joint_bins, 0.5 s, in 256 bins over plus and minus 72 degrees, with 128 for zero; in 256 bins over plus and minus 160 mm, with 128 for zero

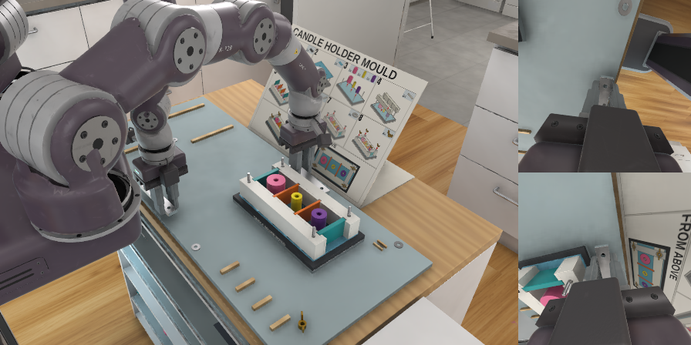R joints -17 73 17 46 0 45 -69, 563 -32 45, 0 0 -100, 100 -6 0, 21. L joints -35 33 51 105 -2 -9 -52, 260 49 43, 0 -1 -100, -100 -3 0, 21. Torso joints 820. Base. Camera -27 -658 687, 48 64 -61, 80 -60 0

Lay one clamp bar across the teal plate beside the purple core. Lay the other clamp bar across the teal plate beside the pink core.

132 101 135 148 128 127 143 34 133 120 113 130 133 149 144 34 128 128 128 128
